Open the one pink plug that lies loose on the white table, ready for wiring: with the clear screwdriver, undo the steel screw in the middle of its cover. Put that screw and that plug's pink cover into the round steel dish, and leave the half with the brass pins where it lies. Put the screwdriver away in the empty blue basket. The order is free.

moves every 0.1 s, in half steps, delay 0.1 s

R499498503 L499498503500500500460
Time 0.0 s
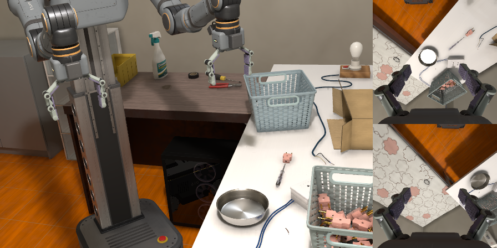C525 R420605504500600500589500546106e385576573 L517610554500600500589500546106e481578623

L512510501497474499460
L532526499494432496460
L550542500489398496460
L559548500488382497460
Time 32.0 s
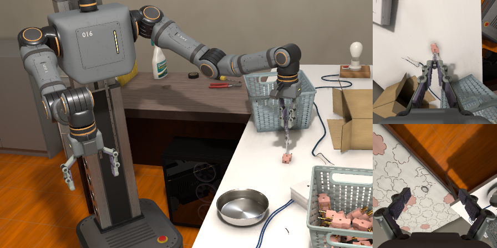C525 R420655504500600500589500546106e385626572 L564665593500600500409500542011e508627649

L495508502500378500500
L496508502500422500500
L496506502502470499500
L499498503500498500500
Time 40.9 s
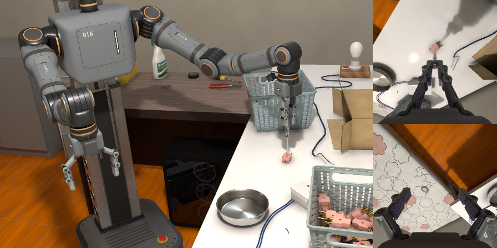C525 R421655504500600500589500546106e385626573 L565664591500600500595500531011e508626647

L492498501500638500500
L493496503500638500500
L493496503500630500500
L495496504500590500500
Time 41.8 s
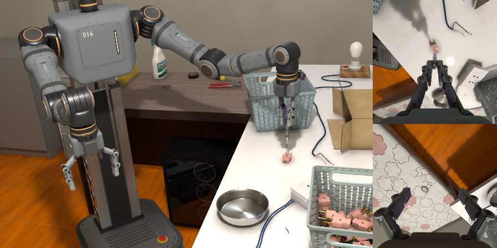C525 R421655504500600500589500546106e385626573 L564664592500600500574500433011e508627648

L497496503500550500500
L495496504500588500500
L495496504500578500500
hold
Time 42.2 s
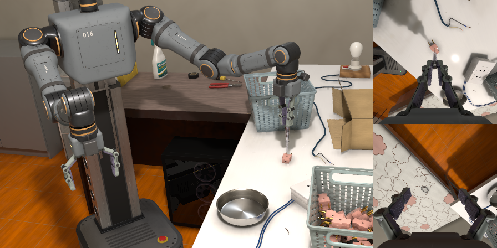C525 R421655504500600500589500546106e385626573 L563663592500600500554500416011e508627648

hold
hold
hold
L499504503
L500510504
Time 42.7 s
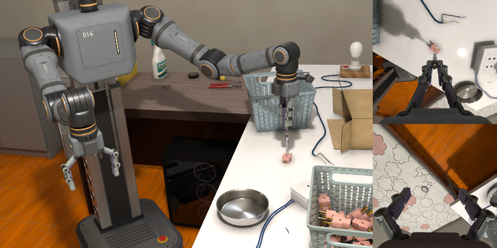C525 R421655504500600500589500546106e385626573 L563664592500600500538500408011e508627648

L500510504
hold
L496500506
L494500507
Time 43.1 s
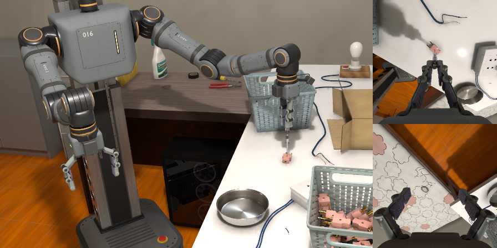C525 R420655504500600500589500546106e385626573 L564665592500600500539500408011e508627649

L497500503
L498498496
L498500496
L496502500
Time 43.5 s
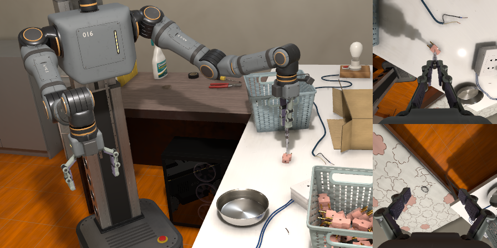C525 R420655504500600500589500546106e385626573 L564665593500600500539501408011e508627649

L497504503
L497506503497492499500
L498506501498452501500
L499506498498404501500
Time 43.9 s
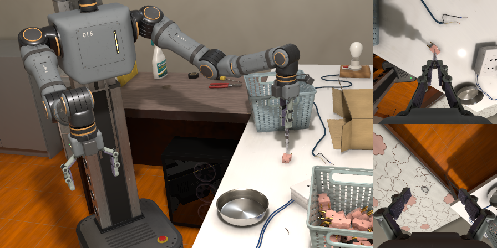C525 R420655505500600500589500546106e385626573 L563665593500600500542500409011e507628649

L499506498500372500500
L499506498500360500500
L502506499500358500500
L502506499498356501500
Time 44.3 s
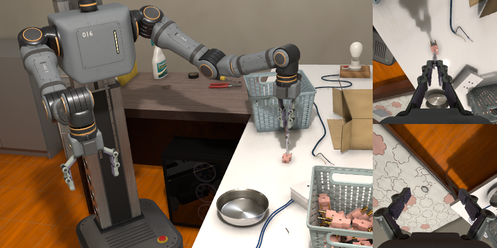C525 R420655504500600500589500546106e385626572 L564665592500600501589500454011e507627648

L503506501497356499500
L501506502497358499500
L502506504500358500500
L502506504500358500500
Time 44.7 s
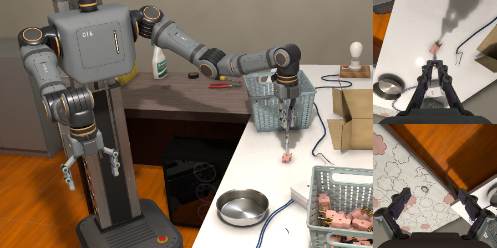C525 R420655504500600500589500546106e385626572 L564665592500600500586500550011e508627648

L500506504498356501500
L500506504498356501500
L498506505498358501500
L498506505500358500500
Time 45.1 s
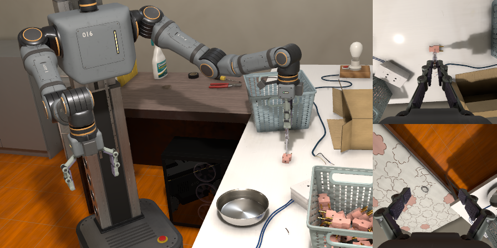C525 R420655504500600500589500546106e385626572 L565665593500600500514500599011e508626648

L497506503500358500500
L497506503500356500500
L495506504499356498500
L495508504497356499500
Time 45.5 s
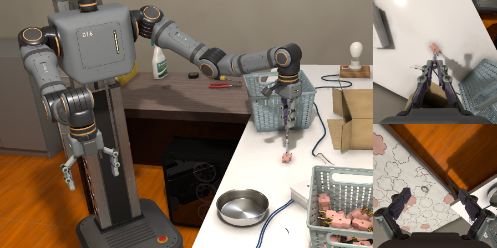C525 R420655504500600500589500546106e385626572 L565665593500600501441499581011e508626648

L495508504497358499500
L495506502498368501500
L496506502500414500500
L498504501500466500500
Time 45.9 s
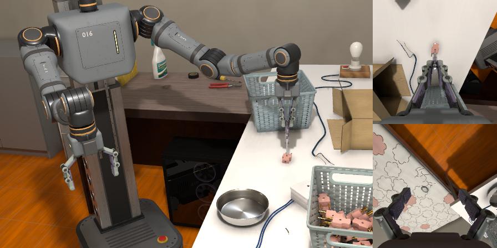C525 R420655505500600500589500546106e385626572 L564665594500600500400500498011e508627649

L498496501500498500500
L498488501500512500500
L498486501499550498500
L499484503499594498500
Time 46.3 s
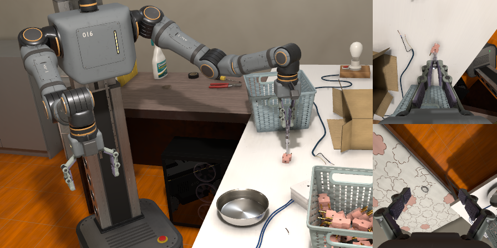C525 R421655504500600500589500546106e385626572 L564665593500600500400500493011e508627649

L499490503500626500500
L500494500500636500500
L499498498500638500500
L498498496500638500500
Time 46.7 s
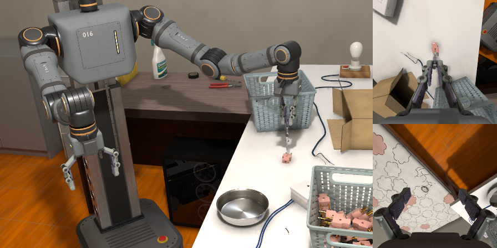C525 R420655504500600500589500546106e385626573 L565663594500600500418500558011e508627649

L497498499500638500500
L497496499500638500500
L496496500500638500500
L495496498500638500500
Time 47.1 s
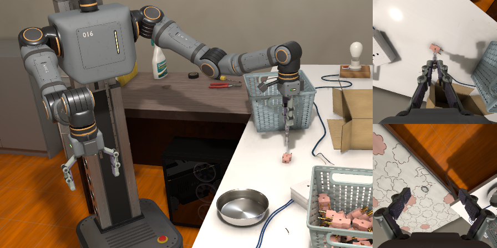C525 R421655504500600500589500546106e385626573 L565663593500600500502500600011e508626648

L495498498500638500500
L495498498500638500500
L494498501500638500500
L494496501500638500500
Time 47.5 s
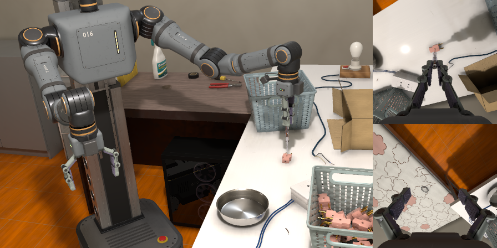C525 R421655504500600500589500546106e385626573 L565663592500600500578500562011e508626648

L492498501500638500500
L495498502500638500500
L493498503500638500500
L495496504500638500500
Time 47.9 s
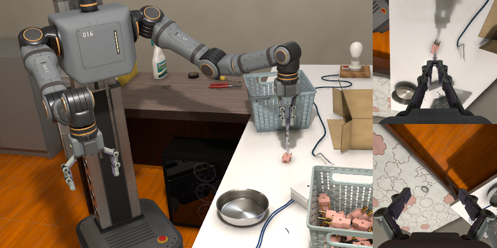C525 R421655504500600500589500546106e385626573 L564664592500600500598500480011e508626648

L495496504499638498500
L495496504500638500500
L495498504500638500500
L495496504500630500500
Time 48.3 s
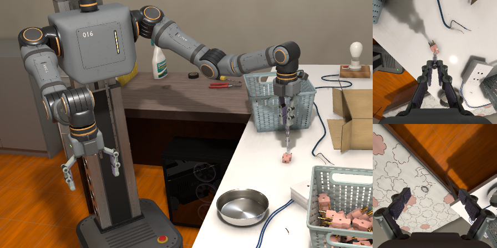C525 R421655504500600500589500546106e385626573 L564663593500600500548500412011e508627648

L497498503498590501500
L497496503
L497498503500512500500
hold
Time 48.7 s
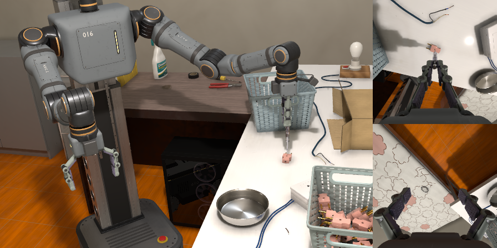C525 R421655504500600500589500546106e385626573 L564663593499600500500500400011e508627649

hold
L496502500
L496508500
L496508502
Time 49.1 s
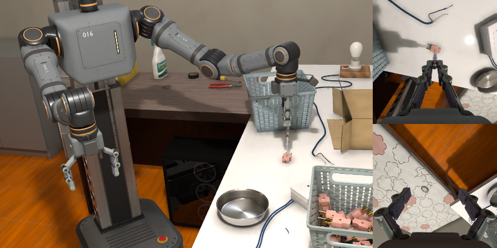C525 R421655504500600500589500546106e385626573 L563664593500600500499500400011e508628649

L497504503
L496500506
L497498508
L496498502
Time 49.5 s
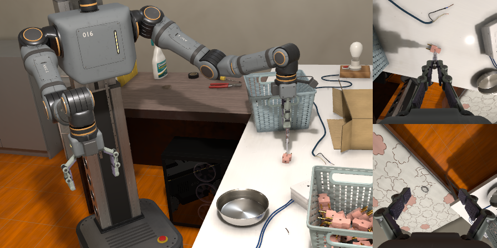C525 R420655504500600500589500546106e385626573 L563665593500600500499500400011e508628649

L497498497
L496500495
L496502502
L497504503
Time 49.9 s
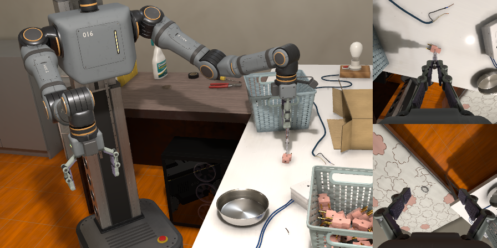C525 R420655504500600500589500546106e385626573 L563665593500600501499501400011e507628649

L497506503498492501500
L498506501500450500500
L497506499500404500500
L498506496500372500500
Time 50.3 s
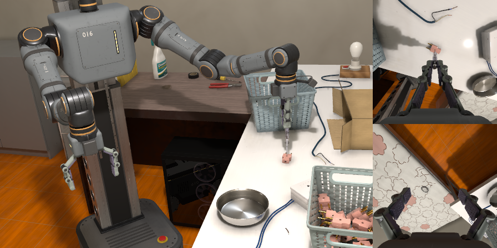C525 R420655505500600500589500546106e385626573 L563665593500600500526500403011e507628649

L499506498500360500500
L501506497498358501500
L502506499498356501500
L502506499498356501500
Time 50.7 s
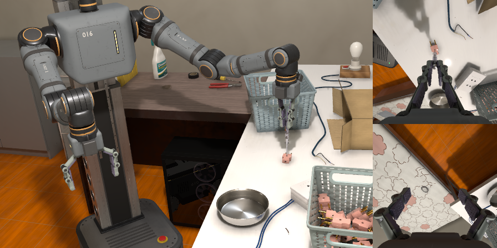C525 R420655504500600500589500546106e385626573 L563665592500600500586500448011e507628648

L502506499500356500500
L503506501500358500500
L503506501498358501500
L502506504498356501500
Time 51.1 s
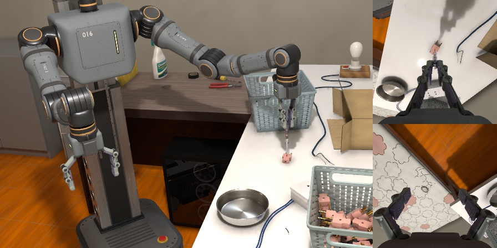C525 R420655504500600500589500546106e385626572 L564665592500600500589500545011e507627648

L502506505498356501500
L501506506500356500500
L501506506500358500500
L498506505500358500500
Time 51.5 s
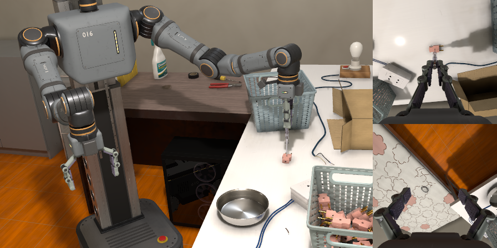C525 R420655505500600500589500546106e385626572 L565665592500600500531500595011e508626648

L498506505498358501500
L498506505498356501500
L496506506498356501500
L496506506500356500500
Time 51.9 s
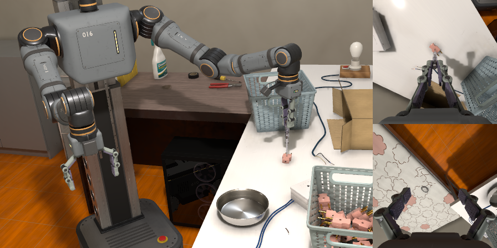C525 R420655505500600500589500546106e385626572 L565665593500600500437500577011e508627649

L495506504500358500500
L495506504500358500500
L495506502500366500500
L495506502499414498500
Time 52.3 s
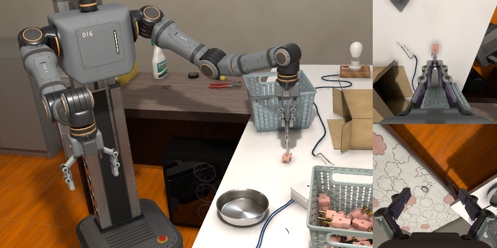C525 R420655504500600500589500546106e385626572 L564665594500600500400500501011e508627649

L497504503499466498500
L497496503500498500500
L499488503500512500500
L501484502500550500500
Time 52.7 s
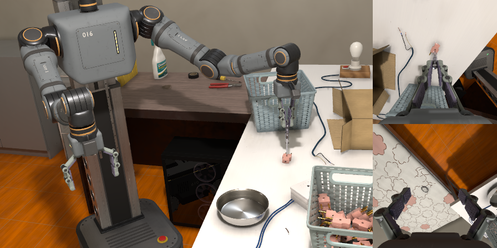C525 R421655504500600500589500546106e385626572 L564665594500600500401500488011e508628650

L501484502500594500500
L500490500500626500500
L499494498500636500500
L499498498500638500500
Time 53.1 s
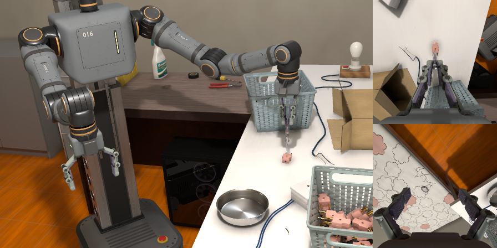C525 R420655504500600500589500546106e385626573 L565663594500600500410500544011e508627649

L499498498500636500500
L497498499500638500500
L497496497500638500500
L497496497500638500500
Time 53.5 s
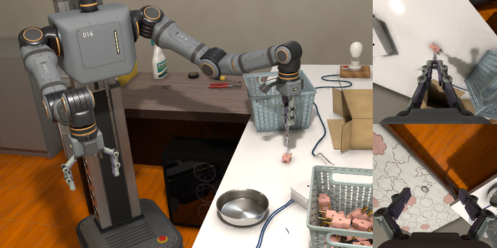C525 R421655504500600500589500546106e385626573 L565663593500600500486500599011e508626648

L494496496500638500500
L495498498500638500500
L493498499500638500500
L494498501500638500500
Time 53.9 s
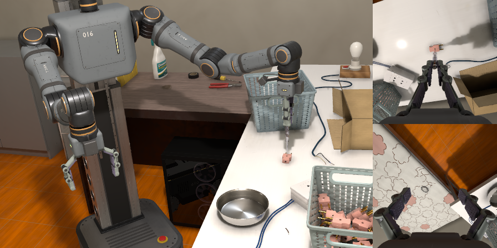C525 R421655504500600500589500546106e385626573 L565663592500600500567500574011e508626648

L492496501500638500500
L492496501500638500500
L493498503500638500500
L493498503500638500500
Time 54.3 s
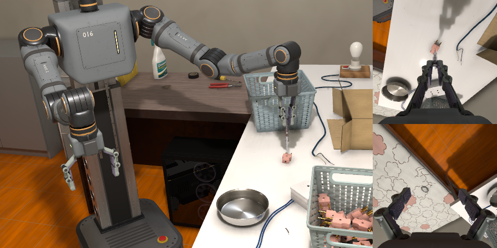C525 R421655504500600500589500546106e385626573 L564663592500600500600500497011e508627648

L494498505500638500500
L495496504500638500500
L496496506500638500500
L496496506500638500500
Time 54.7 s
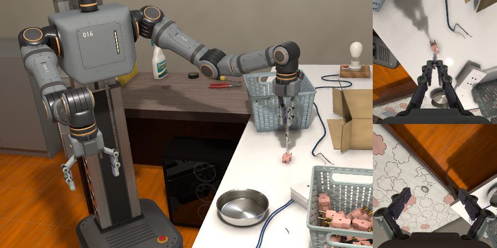C525 R421655504500600500589500546106e385626573 L563663592500600500562500421011e508627649

L496498506500630500500
L495498504500590500500
hold
L496496502500512500500
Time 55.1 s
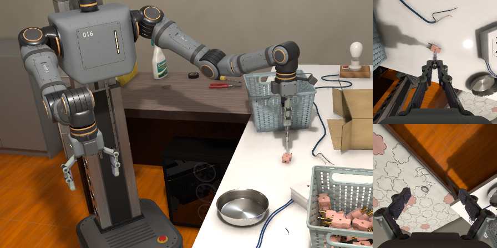C525 R421655504500600500589500546106e385626573 L563663593500600500506500400011e508628649

hold
hold
L498504501
L497510499
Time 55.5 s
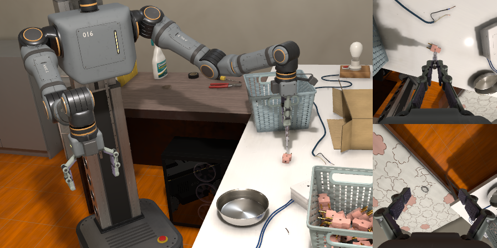C525 R421655504500600500589500546106e385626573 L563663593500600500505500400011e508627649

L497510499
L496504502
L496500506
L497500508
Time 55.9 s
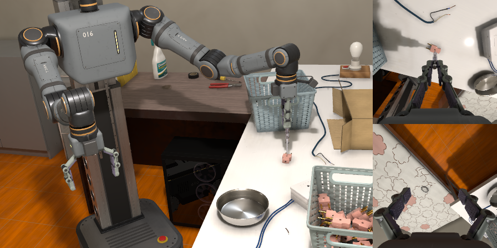C525 R421655504500600500589500546106e385626573 L563665593500600500505500400011e507628649

L497500503
L498498496
L498500496
L497502499
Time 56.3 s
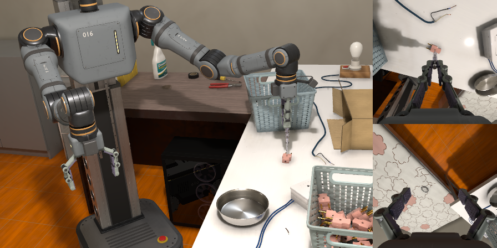C525 R420655504500600500589500546106e385626573 L563665593500600501505501400011e507628649

L496504502
L497506503498492501500
L498506501498452501500
L497506499498406501500
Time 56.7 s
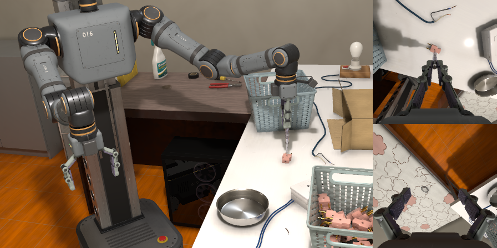C525 R420655505500600500589500546106e385626573 L563665593500600500514500401011e507628649

L498506496500376500500
L498506496500364500500
L499506498500362500500
L502506499498360501500
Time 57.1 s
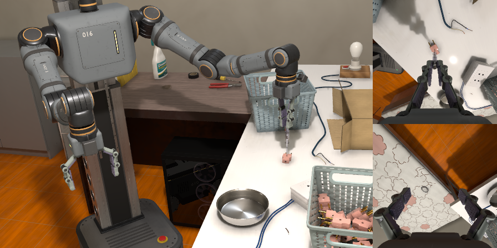C525 R420655504500600500589500546106e385626572 L563665592500600500581500442011e507627648

L502506499498362501500
L503506501498362501500
L503506501500362500500
L501506502500360500500
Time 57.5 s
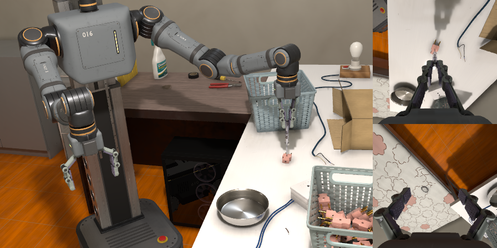C525 R420655504500600500589500546106e385626572 L564665592500600500597500524011e507627648

L502506504498360501500
L502506504498360501500
L502506505498360501500
L500506504500360500500
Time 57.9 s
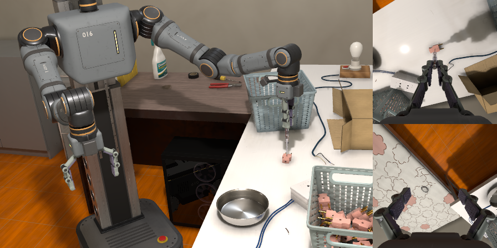C525 R420655505500600500589500546106e385626572 L565665592500600500544500590011e508626648

L498506505500362500500
L498506505500362500500
L498506505497362499500
L496506506497360499500
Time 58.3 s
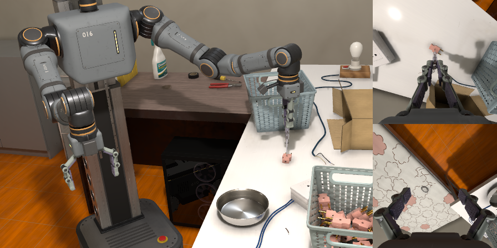C525 R420655504500600500589500546106e385626572 L565665593500600501470499595011e508626648

L496506506497360499500
L495506504498360501500
L495506504500362500500
L495506502500362500500
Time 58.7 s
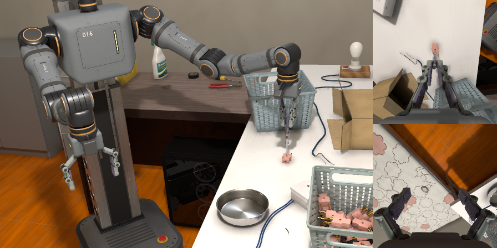C525 R420655505500600500589500546106e385626572 L565665594500600500408500538011e508627649

L495506502500360500500
L495506502500370500500
L495506502500416500500
L497504503500468500500
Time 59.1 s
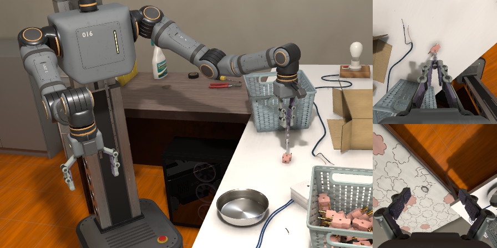C525 R420655504500600500589500546106e385626572 L564665594500600500411500454011e508628649

L497496503500498500500
L497488503500504500500
L496480502
L496474502
